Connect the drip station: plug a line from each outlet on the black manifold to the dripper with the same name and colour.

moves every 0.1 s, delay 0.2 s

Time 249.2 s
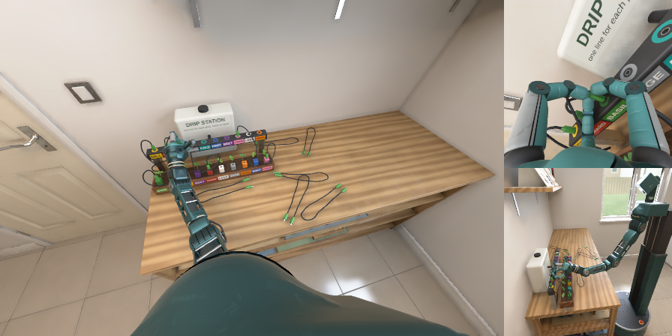C550 R412626402475517595505599484007t500491633i512507640m488507640e465629291

R499530501
hold
hold
R499532501
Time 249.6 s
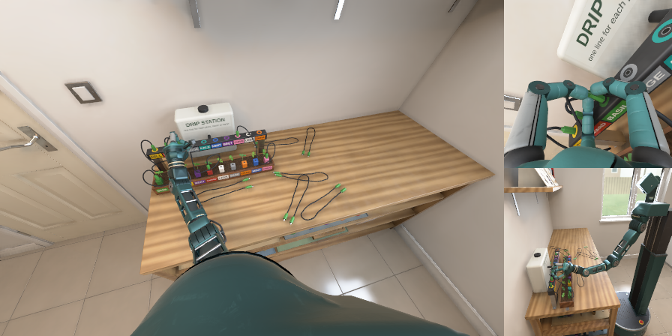C550 R412626403475516595504599484008t500491633i512507640m488507640e464629292

R499533500
R499533500
hold
R499533501
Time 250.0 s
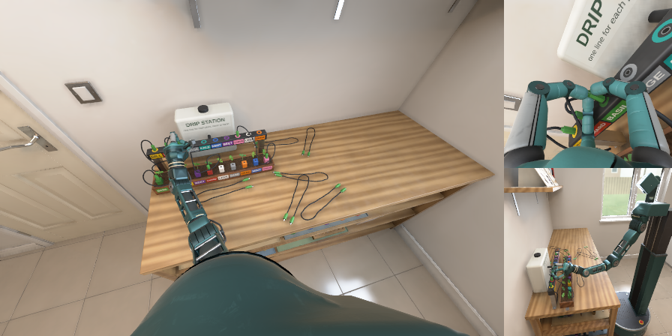C550 R412626403475516596504599485008t500491633i512507640m488507640e464629293

hold
R499531502
R499517501
R499503500
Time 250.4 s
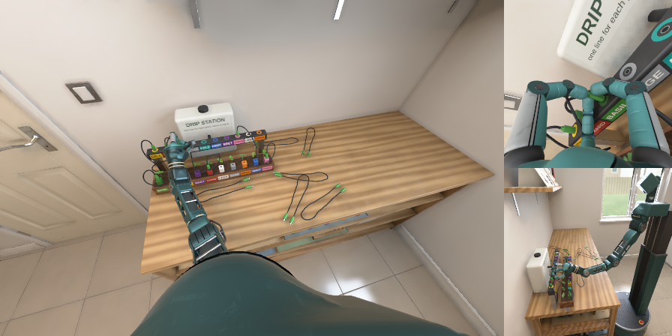C550 R412626403475516595504599485008t500490633i512507640m488507640e464629293

R499496501
R500491501
R501483499
R501474498
